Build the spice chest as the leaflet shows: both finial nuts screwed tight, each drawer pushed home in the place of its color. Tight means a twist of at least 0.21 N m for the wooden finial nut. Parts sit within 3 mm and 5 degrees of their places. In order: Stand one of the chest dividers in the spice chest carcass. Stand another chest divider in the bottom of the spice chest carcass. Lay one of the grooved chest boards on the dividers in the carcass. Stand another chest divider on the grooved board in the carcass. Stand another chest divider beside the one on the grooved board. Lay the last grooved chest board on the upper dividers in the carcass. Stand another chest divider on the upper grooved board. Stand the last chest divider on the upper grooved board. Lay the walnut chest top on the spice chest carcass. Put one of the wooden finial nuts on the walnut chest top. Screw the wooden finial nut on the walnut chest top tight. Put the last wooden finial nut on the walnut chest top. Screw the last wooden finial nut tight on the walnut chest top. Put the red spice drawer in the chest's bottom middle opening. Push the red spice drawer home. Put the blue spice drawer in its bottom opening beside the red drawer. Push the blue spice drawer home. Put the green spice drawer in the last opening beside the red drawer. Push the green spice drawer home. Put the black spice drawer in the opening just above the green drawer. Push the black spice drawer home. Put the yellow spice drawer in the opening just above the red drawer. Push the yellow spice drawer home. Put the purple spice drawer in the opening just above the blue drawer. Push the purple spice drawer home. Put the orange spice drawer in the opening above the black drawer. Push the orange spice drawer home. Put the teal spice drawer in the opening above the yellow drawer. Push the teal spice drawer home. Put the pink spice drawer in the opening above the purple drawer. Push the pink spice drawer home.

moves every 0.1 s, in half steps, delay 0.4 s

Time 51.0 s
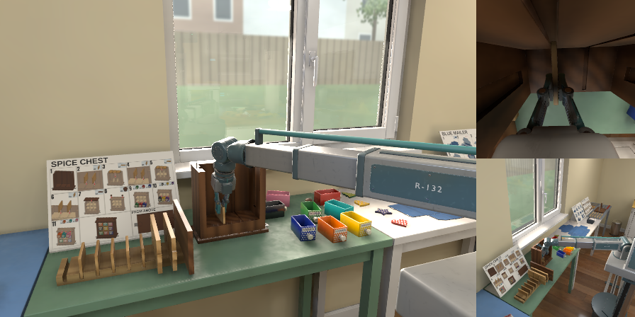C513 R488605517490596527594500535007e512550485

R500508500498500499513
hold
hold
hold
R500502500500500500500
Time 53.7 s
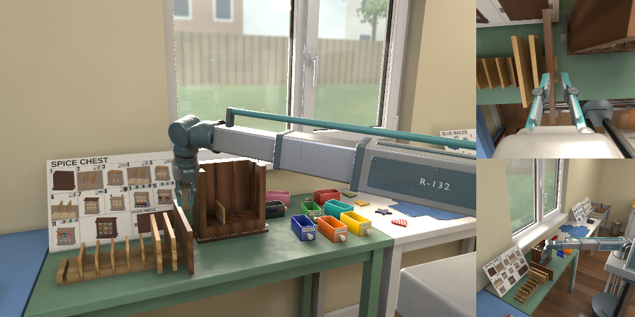C513 R461584481490595530594499533020e488532453

R371526449
R372532448
R374538447
R377544446
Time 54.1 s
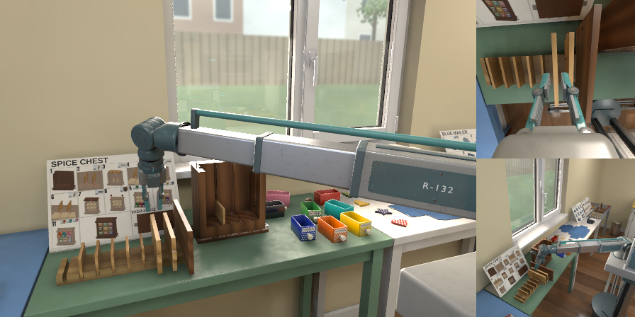C513 R439585473490595529594499533020e468533447

R383552447
R392560447
R414564457
R438560467
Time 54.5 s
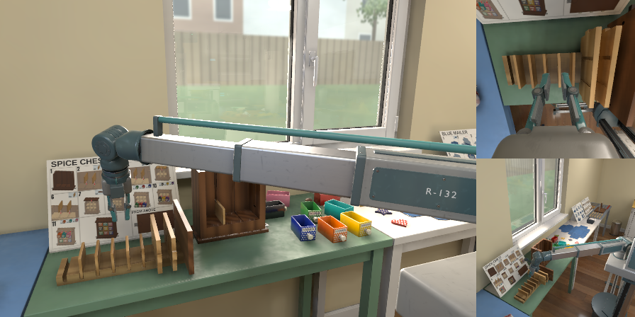C513 R418590465490595530594499533020e447537440

R465542481
R483526489
hold
R498504499
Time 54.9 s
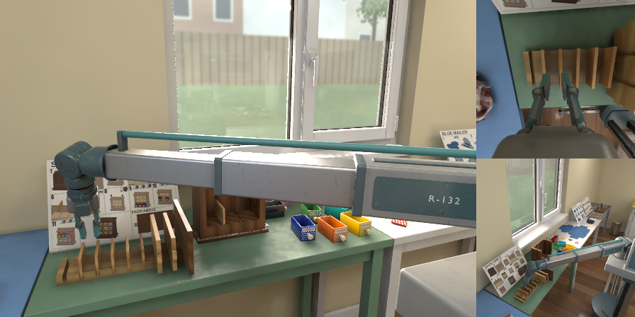C513 R400599457490595529594499533020e430545433

hold
hold
hold
R500520500
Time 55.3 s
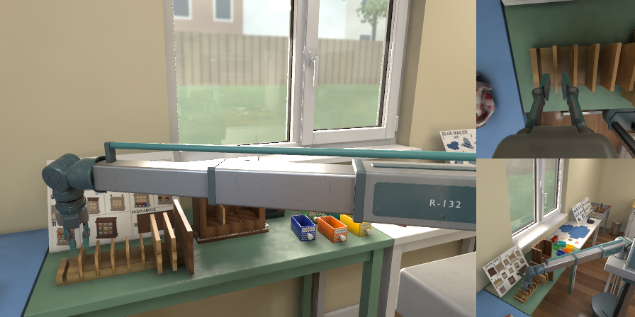C513 R396604454490595529594499533020e426550431

R500540500
R500558500
R500560500
R502544501
hold
